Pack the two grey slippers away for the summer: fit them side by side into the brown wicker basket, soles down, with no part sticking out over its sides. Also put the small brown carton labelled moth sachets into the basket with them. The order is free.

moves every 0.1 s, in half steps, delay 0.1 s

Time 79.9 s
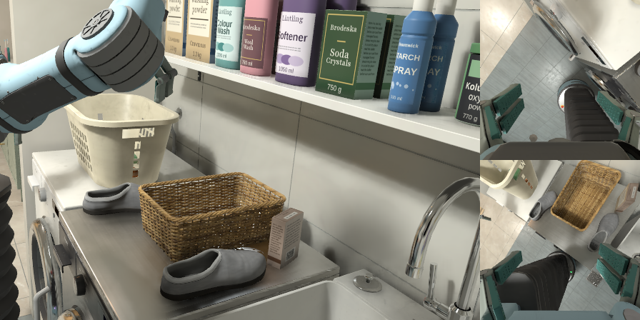C517 R453534470493590543589526461120e465511393 L329600571500600500598500478120e316561515

hold
R497502504501498502500
R485506519504488504500
R463514543511472513500
R440520568520458523500
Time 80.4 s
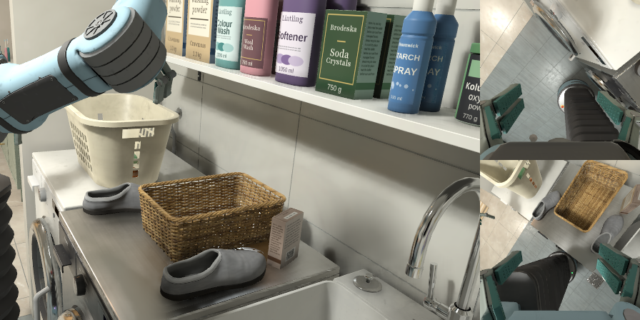C517 R449535474484588545591531472120e466512395 L329600571500600500598500478120e316561515

R418520587532448533500
R402516600546444544500
R399506603557452552500
R415494607567468558500e536598558
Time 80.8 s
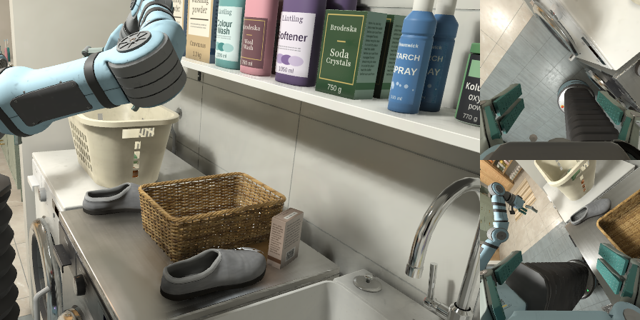C517 R430540494442562553580558519120e473522406 L329600571500600500598500478120e316561515

R447486609571492563500e528616553
R491494607566518561500e517626534
R538520604555544553500e503624519
R577556592536566540500e487614502
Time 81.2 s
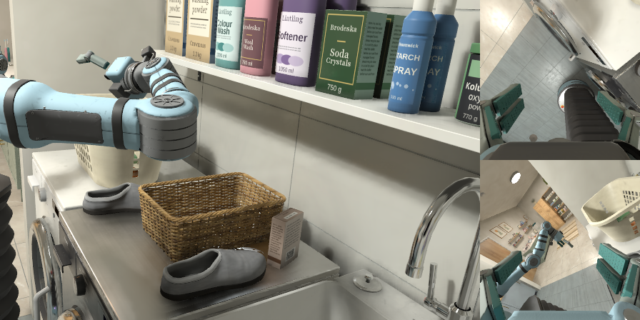C517 R426540515433504574555570546120e477547414 L329600571500600500598500478120e316561515

R600598571514578529500e479606486
R605628542495578516500e472590476
R596642513480570505500
R578638490471558501500
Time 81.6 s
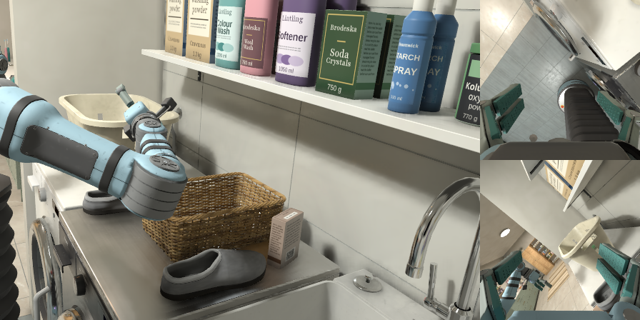C517 R447564525479495598562577517120e471568410 L329600571500600500598500478120e316561515

R557616481470542499500
R535578480477528498500
R516540488
hold
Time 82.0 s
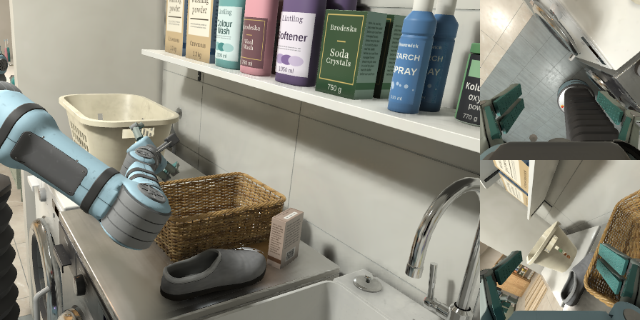C517 R455582522500509600563577493120e467574406 L329600571500600500598500478120e316561515

hold
R500500500498502501500
R497502499498504501500
R496502500496506502500
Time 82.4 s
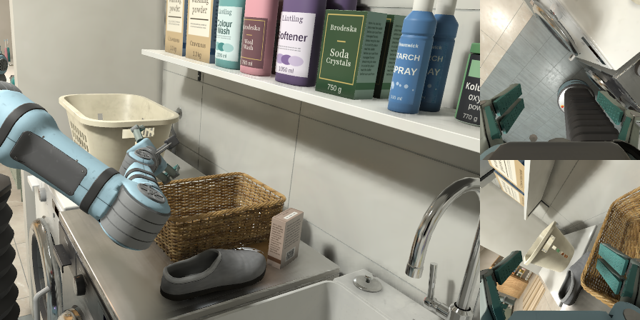C517 R455582522502510599563577491120e467574406 L329600571500600500598500478120e316561515

R491508504493510504500
R485512510489514505500
R475518521484516508500
R467522532479516506500
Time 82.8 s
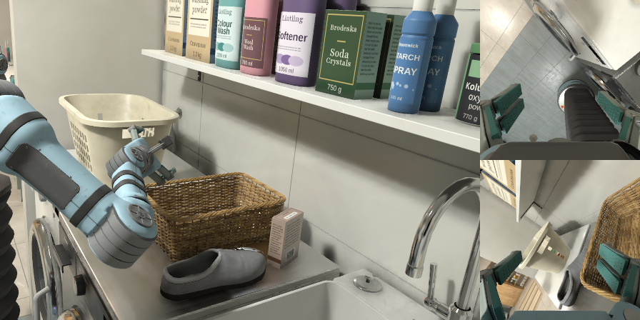C517 R452585524511518598558579478120e458589411 L329600571500600500598500478120e316561515

R457524548474516506500
R453522559470514506500
R450520565467512505500
R452520566464512504500
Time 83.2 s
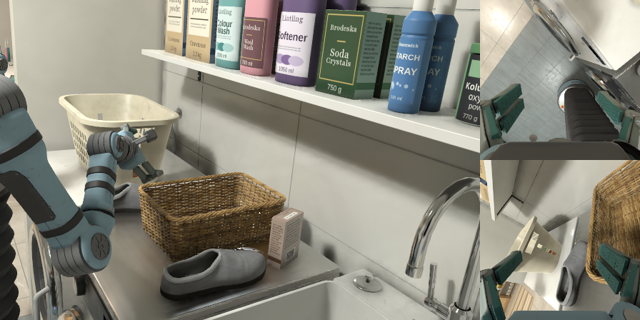C517 R444589534520536591552575459120e437605431 L329600571500600500598500478120e316561515

R453524563462512505500
R457528557462510505500
R461536553464510504500
R468546547463512503500
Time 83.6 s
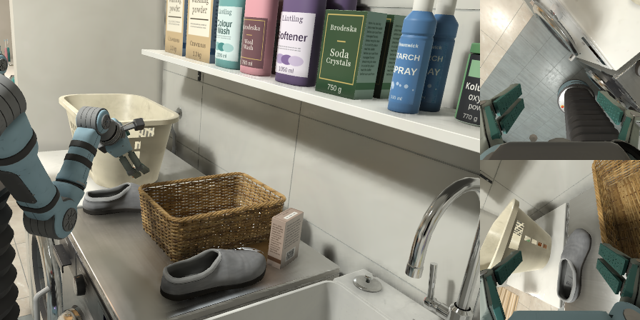C517 R433596550525562575545561435120e408601464 L329600571500600500598500478120e316561515

R473558545463512503500
R477566547465510502500
R483568542469510500500
R487564533475508499500
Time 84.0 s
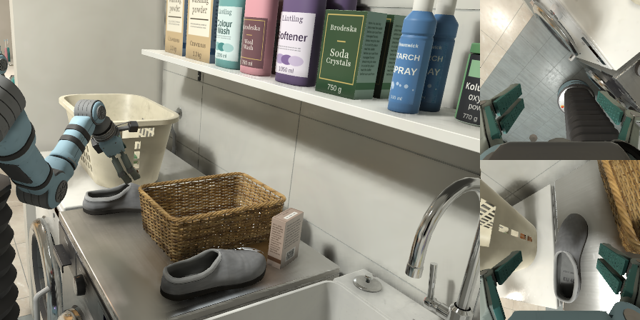C517 R428607559528578556540544420120e402593474 L329600571500600500598500478120e316561515

R492546520485504501500
R497528508492502502500
R503516501496502500500
R504510500
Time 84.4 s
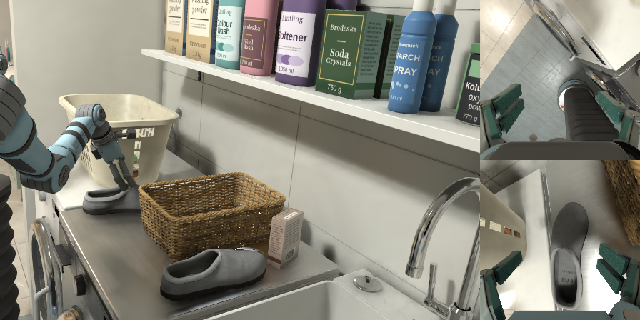C517 R426615563529584546538534414120e402587480 L329601571500600500598500478120e316561515

hold
hold
hold
hold
hold
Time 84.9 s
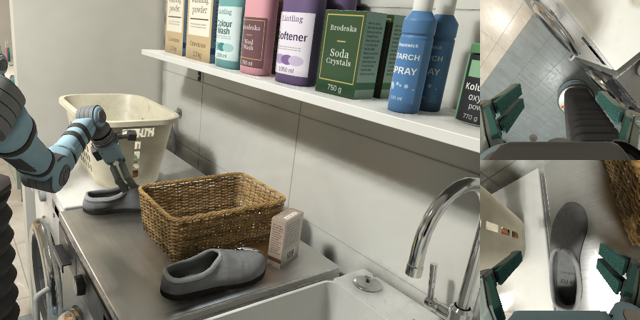C517 R426616563530584546537534414120e402587480 L329600571500600500598500478120e316561515

R499514503498502501500
R497530508494502501500
R495548512491502500500
R493562512489504501500
R492562511491502500500
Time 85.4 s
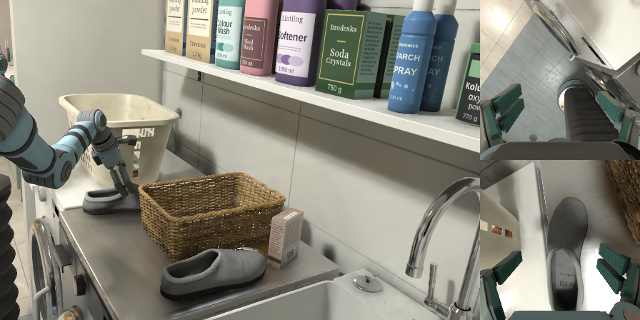C517 R426622565530585542536530412120e402584482 L329600571500600500598500478120e316561515

R494550510494502501486
R496532506
R496520502500500500475
R498512501
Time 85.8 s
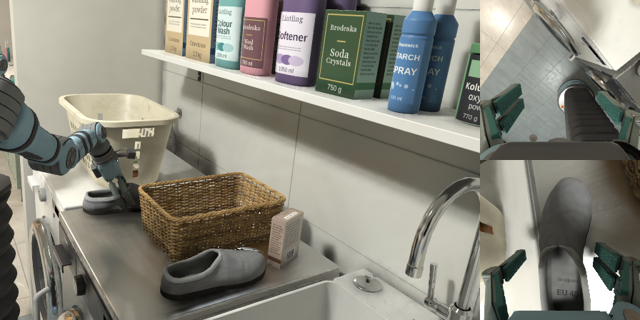C517 R425634567531588537534526410103e403578486 L329601571500600500598500478120e316561515

R498506501
hold
hold
hold
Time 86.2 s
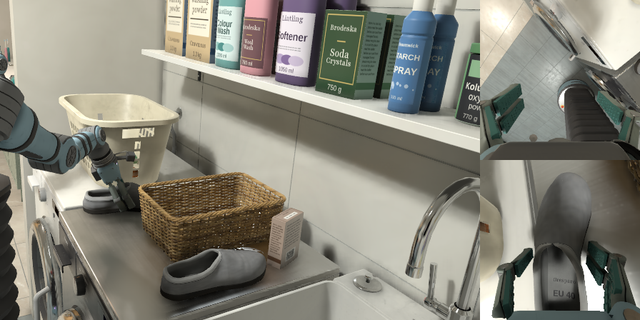C517 R424635567531588537534526410092e403578486 L329600571500600500598500478120e316561515

hold
R500500500500500500460
hold
hold
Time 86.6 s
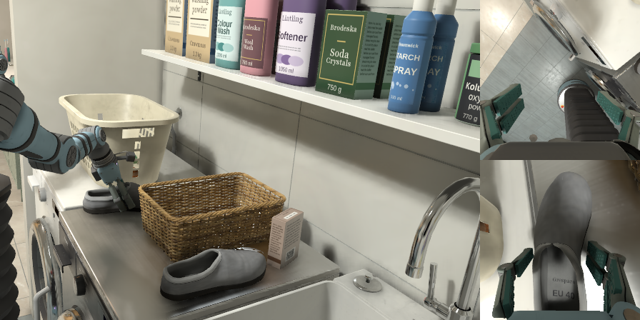C517 R424635567531588537534525410082e403578486 L329600571500600500598500478120e316561515

hold
R500500500500500500490
R503500501500500500490
R503498501500500500490
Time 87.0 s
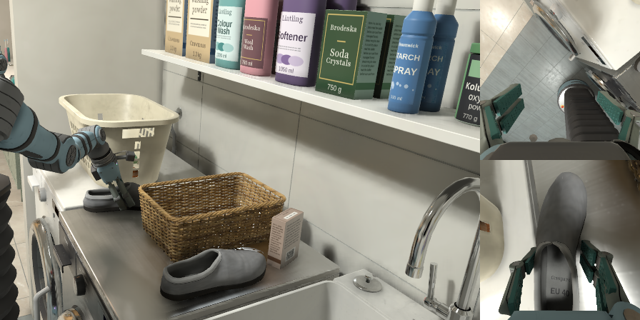C517 R424635567531588537535525410070e404577486 L329600571500600500598500478120e316561515

R504486500500500500490
R506470499500500500490
R521444497499498498490
R538420492498496496490
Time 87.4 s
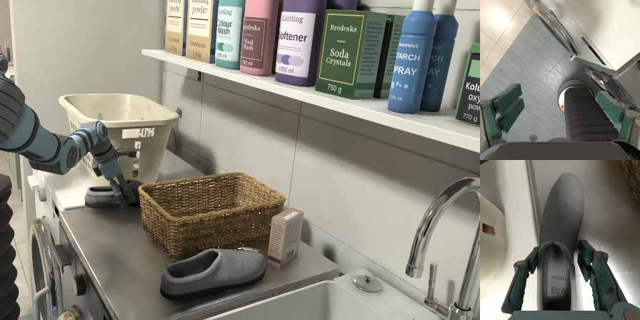C517 R425630567531588536535525410062e404578486 L329601571500600500598500478120e316561515

R552410488497494495490
R563410482495492494490
R572412478495492494490
R575418476495492494490
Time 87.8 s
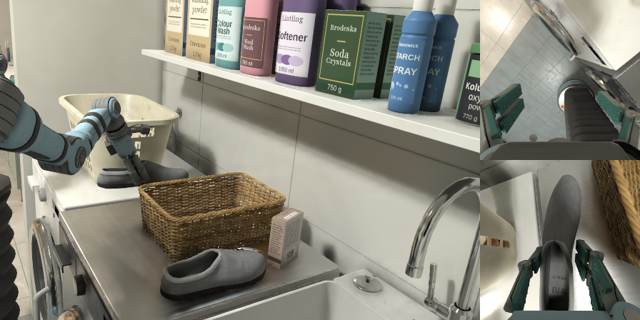C517 R437612564532588536540522411050e409578486 L329600571500600500598500478120e316561515

R582426468493492495490
R588440461493494495490
R594460451492496497490
R597478448493496499490
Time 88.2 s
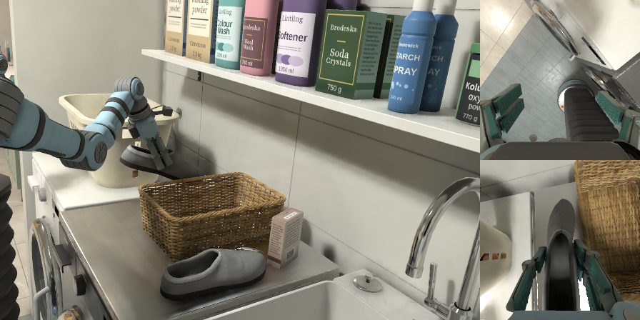C517 R455598557532588534546517413045e421575486 L329601571500600500598500478120e316561515

R591496448493498499490
R576508456495500498490
R551512468495502498490
R529510481495504498490
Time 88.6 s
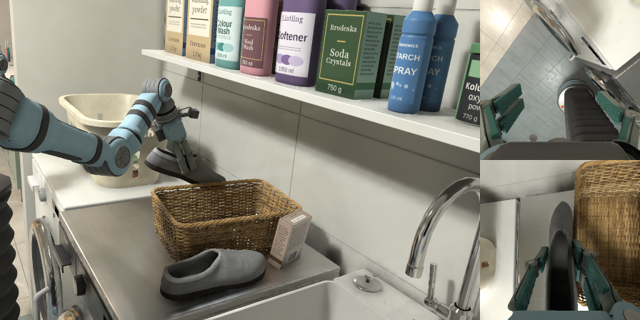C517 R473598546530590532548514414039e437575479 L329600571500600500598500478120e316561515

R513506491496504497490
R509506496496502497490
R505502497499502498490
R501500497500502500490
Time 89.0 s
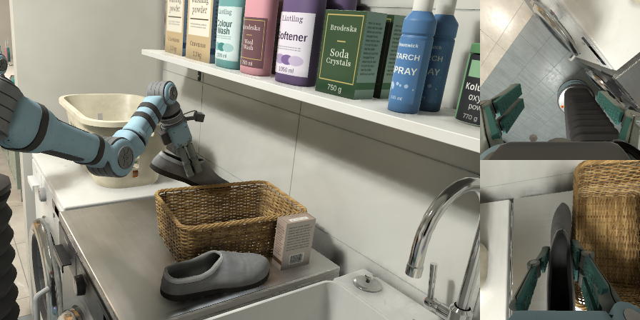C517 R475599546532590530548512413035e438575478 L329601571500600500598500478120e316561515

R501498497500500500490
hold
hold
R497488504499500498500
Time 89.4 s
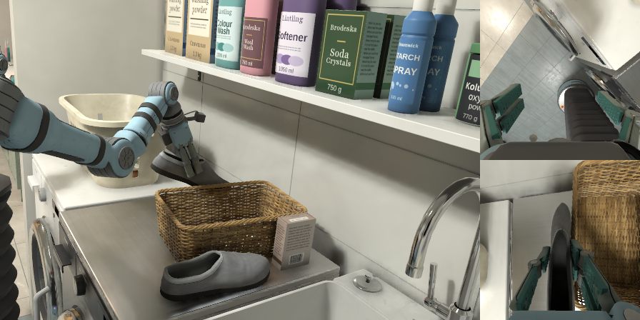C517 R475599545532590530547512413033e438575478 L329600571500600500598500478120e316561515

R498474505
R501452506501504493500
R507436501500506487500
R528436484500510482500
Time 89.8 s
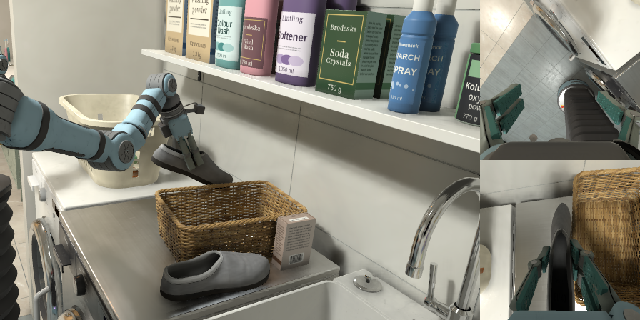C517 R476590546537588529546510412033e436571482 L329600571500600500598500478120e316561515

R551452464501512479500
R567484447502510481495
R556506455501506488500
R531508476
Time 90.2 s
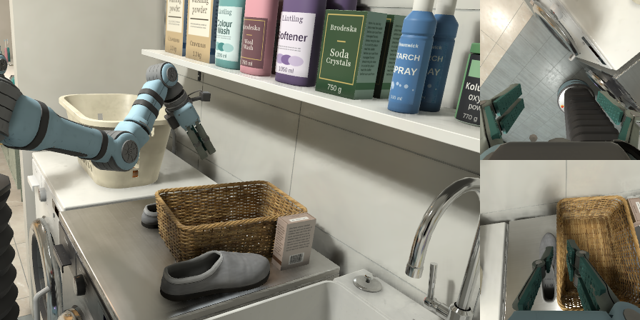C517 R487584538549583528541506409020e442573477 L329600571500600500598500478120e316561515

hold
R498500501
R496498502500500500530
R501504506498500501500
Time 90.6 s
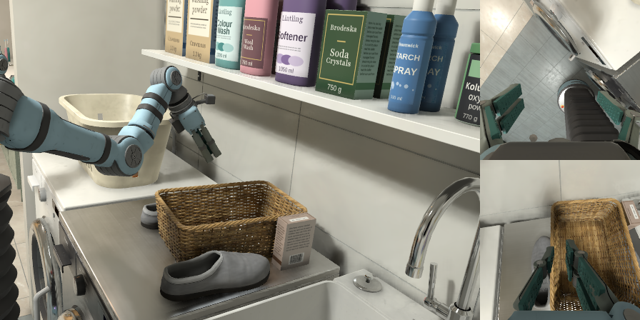C517 R488585537549583527541506409021e442573477 L329601571500600500598500478120e316561515

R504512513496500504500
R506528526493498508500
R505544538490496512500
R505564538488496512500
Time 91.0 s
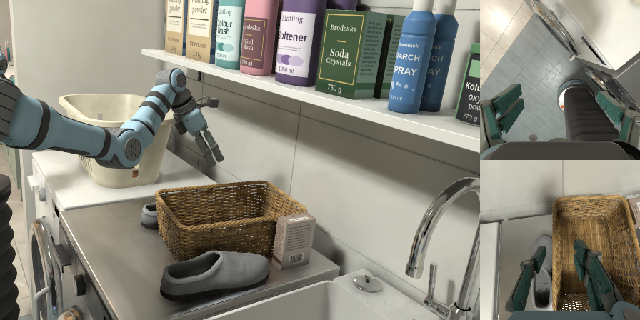C517 R489589541545586524541503409050e442570479 L329600571500600500598500478120e316561515

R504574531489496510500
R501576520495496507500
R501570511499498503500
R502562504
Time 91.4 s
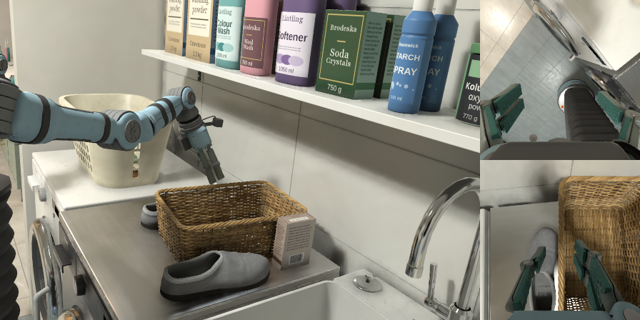C517 R490607547538591518543499410050e440561484 L329601571500600500598500478120e316561515

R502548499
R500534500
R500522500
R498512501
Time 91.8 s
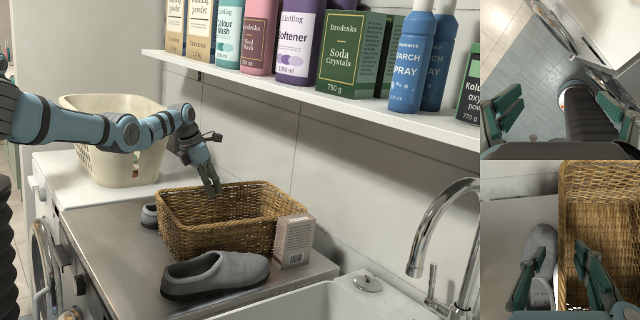C517 R490615547539590518543500410050e440563483 L329600571500600500598500478120e316561515

R500508500
R500504500
hold
hold
R501500502508500489480
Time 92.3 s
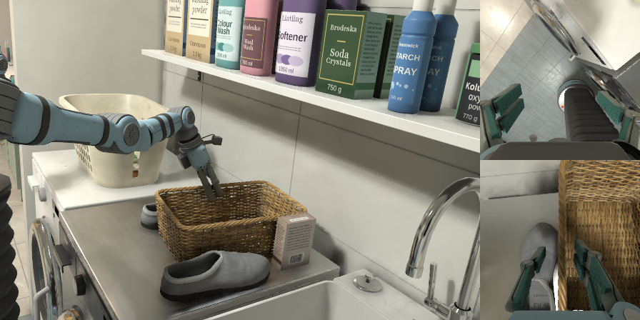C517 R490616547539590519543500410050e439563483 L329600571500600500598500478120e316561515

R503498501516500479470
R500500500519500475500
R500500500516500479500
R500500500512500488500
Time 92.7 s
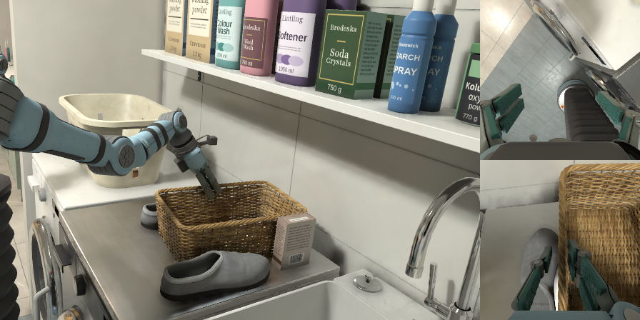C517 R490616547549583526544503410021e437576478 L329600571500600500598500478120e316561515

hold
hold
R500500500499502498488
R500498500
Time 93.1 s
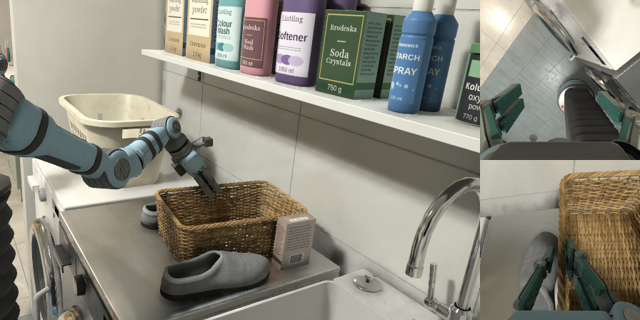C517 R490616547554579530544505410020e436581475 L329600571500600500598500478120e316561515

R500498500500500500500
hold
R496500502
R488500508503500501495
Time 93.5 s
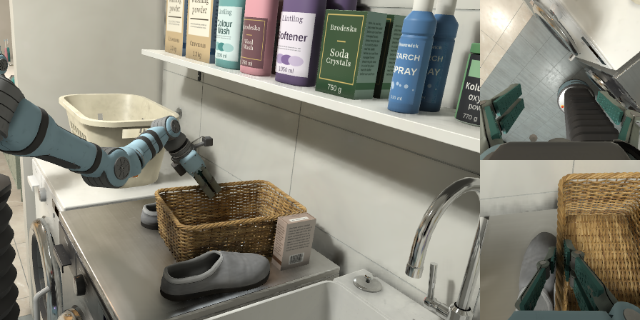C517 R491616547555579529544503410012e436580476 L329600571500600500598500478120e316561515

R474500515
R452500526504502504504
R433500536
R416498546
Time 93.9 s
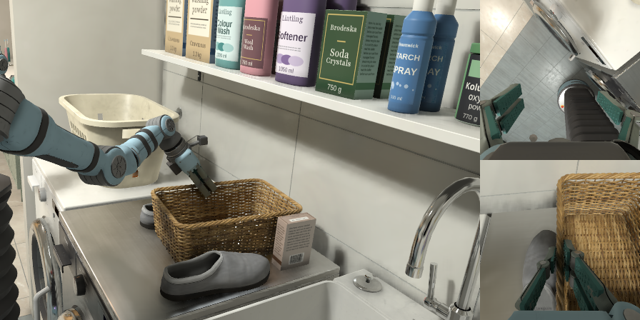C517 R484616551555579528544502410013e430579480 L329600571500600500598500478120e316561515

R409498552
R410500549
R418500543
R434500537506500504490
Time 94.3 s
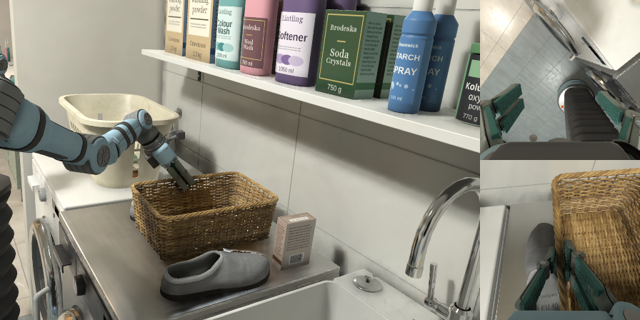C517 R469616559555579528543501410013e421576485 L329600571500600500598500478120e316561515

R453498528
R472498516504500504500
R488500508
R508502498504500504500
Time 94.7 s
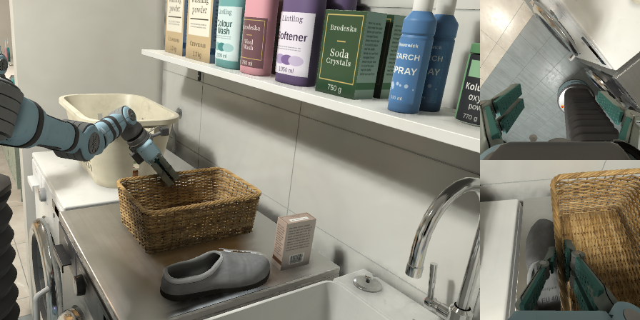C517 R458615565555578528544501410013e415570489 L329600571500600500598500478120e316561515

R528500488506498504500
R550502480506494504500
R565504474506490504504
R568506471506490504500 L504498498
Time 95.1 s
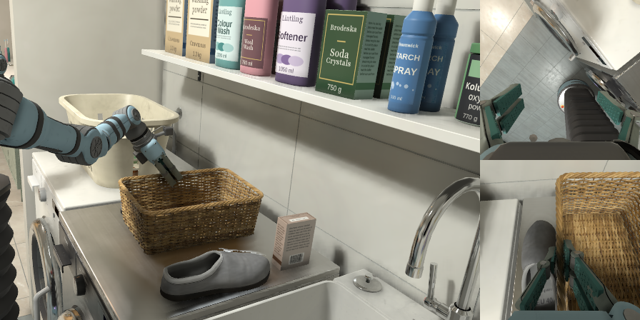C517 R464615563553579530548501412011e421575486 L328601571500600500598500478120e316561515

R564504471507490501500
R546504480504492500500 L504498498
R528504488504494500530
L500500500
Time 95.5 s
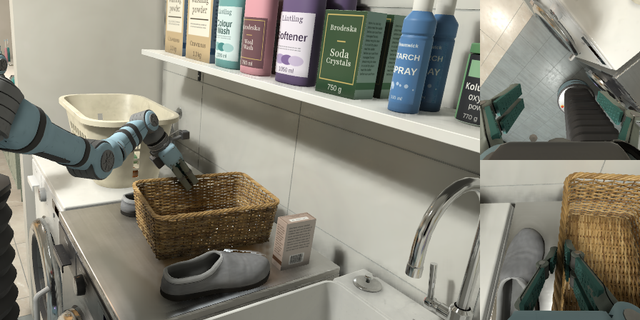C517 R474615558551579533552502415012e426578482 L329600571500600500598500478120e316561515

R506502499
hold
R499498498
R499488498 L500500500
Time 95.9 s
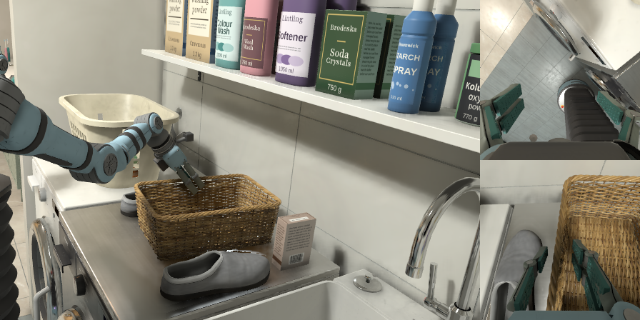C517 R476616557550579536553504415043e428580480 L329600571500600500598500478120e316561515

R500478500
R498466501
R492456502499500503540
R476448505496500506540
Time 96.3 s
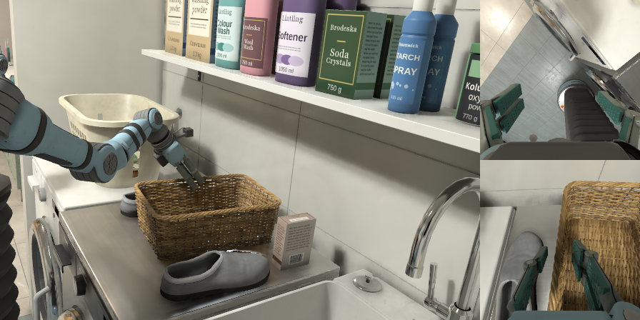C517 R475610557550579536554505416043e428578481 L329600571500600500598500478120e316561515

R457446512495500509540
R435462521496500511540
R414482529496500511532 L497500499
R407502528495500509500
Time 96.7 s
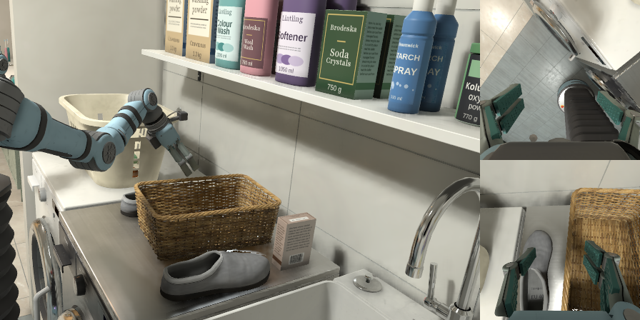C517 R467601560545582534553506416093e425573485 L329600571500600500598500478120e316561515

R411516524495498509500
R427530518497498508500
R450538511498500505500
R473532504 L502498499
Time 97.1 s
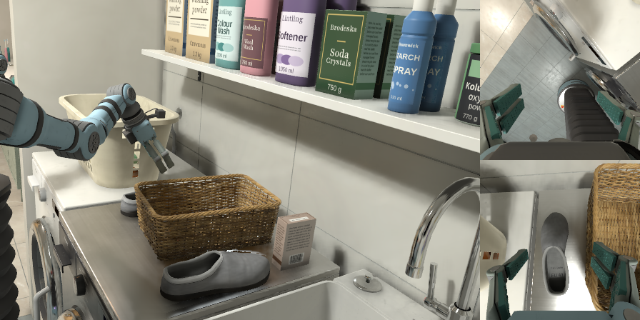C517 R447606565540586532553506415105e414570490 L329601571500600500598500478120e316561515

R489520501
R497512499501498502500
R500508500
hold
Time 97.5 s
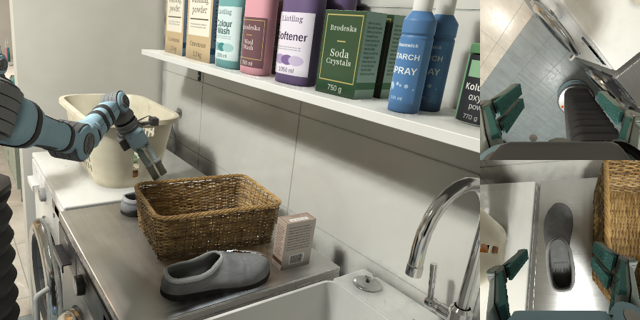C517 R445610566539586532553507416105e413571489 L329600571500600500598500478120e316561515

hold
hold
R499498498 L500502500
Re499506503 L500508500e500508500
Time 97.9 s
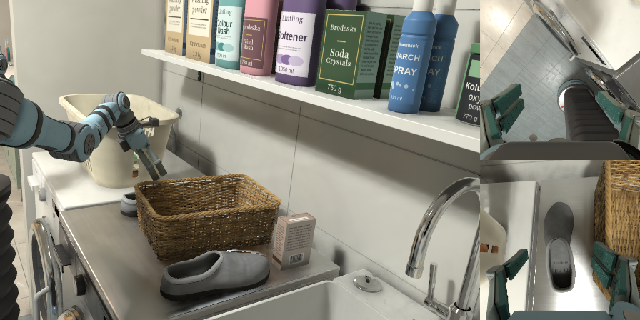C517 R445610566539586532553507416105e413571489 L329601571500600500598500478120e316561515

Re500512504 L500518500e500518500
Re500518504 L500526500e500528500
Re501520506 L500530500e500534500
Re502520508 L500534500e500538500
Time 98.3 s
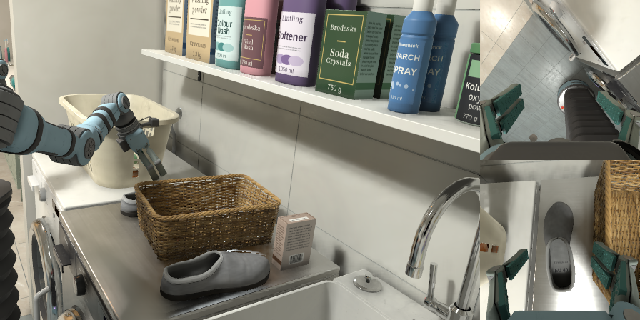C517 R445610566539586532553507416105e413575490 L329606571500600500598500478120e316566515

Re502520508 L500536500e500538500
Re502518508 L500534500e500536500
R500498500e501516506 L500530500e500532500
Re501510506 L500522500e500524500
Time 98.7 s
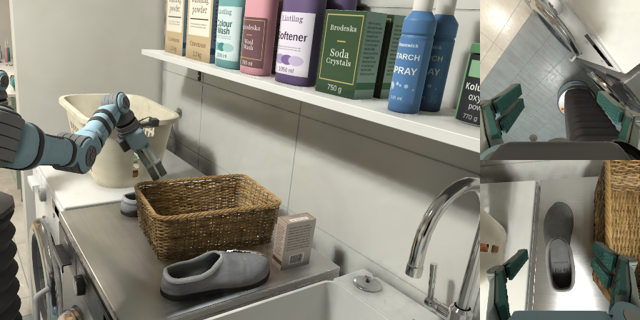C517 R445610566539586532553507416105e413579491 L329613571500600500598500478120e316574515

R500502500 L499514498e500516500
R500500500 L499506498
hold
hold
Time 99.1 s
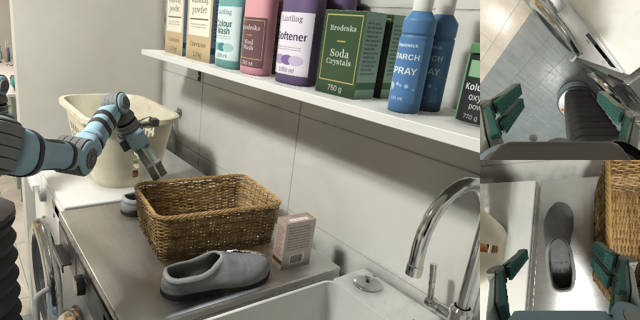C517 R445610566539586532553507416105e413580492 L329615571500600500598500478120e316576515

hold
R495508509502498499486
R494520519503496496500
R501544520505494493500
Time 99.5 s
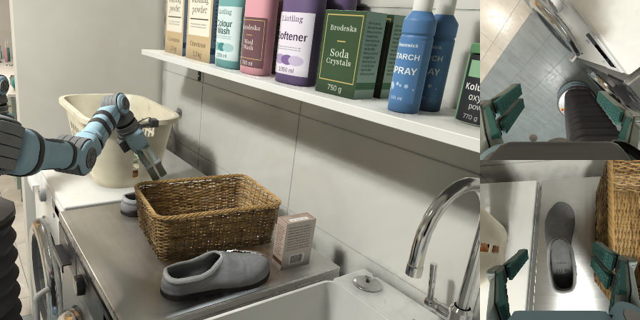C517 R444612568539586533555507416096e413580492 L329615571500600500598500478120e316576515

R508568516509494491500
R513576509508494494500
R513574505506496495500
R507564501
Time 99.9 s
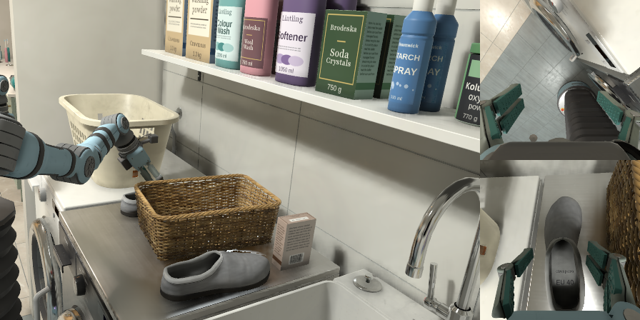C517 R446627570542582538558508419091e413586489 L329615571500600500598500478120e316576515

R503550501
R498532501 L500500500
R498520501
R498512501
